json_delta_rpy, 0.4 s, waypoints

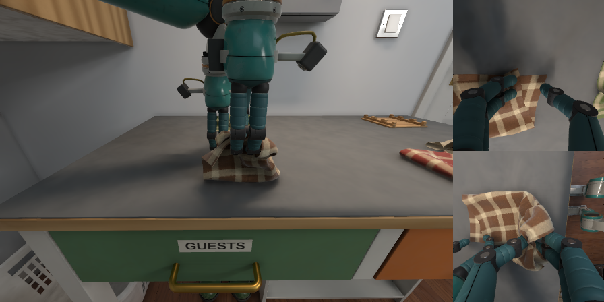R 420 -25 251, 12 0 -99, -99 0 -12, 0, tips 0 -5 142, 12 7 145, -12 8 145. L 555 13 205, 16 -2 -99, 98 -10 17, 34, tips 0 26 145, 12 -25 147, -12 -25 147. Base. Head 0 25. Camera 191 0 345, 91 0 -42, 0 -100 0

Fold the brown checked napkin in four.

{"right": {"thumb": {"thumb_x": 0.0, "thumb_y": 16.5, "thumb_z": -9.2}, "index": {"index_x": 0.0, "index_y": -15.1, "index_z": -7.2}, "middle": {"middle_x": 0.0, "middle_y": -14.6, "middle_z": -7.1}}, "left": {"position": {"x": 5.7, "y": -1.7, "z": -5.9}, "thumb": {"thumb_x": 0.0, "thumb_y": 0.6, "thumb_z": 0.0}, "index": {"index_x": 0.0, "index_y": 0.1, "index_z": 0.1}, "middle": {"middle_x": 0.0, "middle_y": 0.4, "middle_z": 0.2}}}
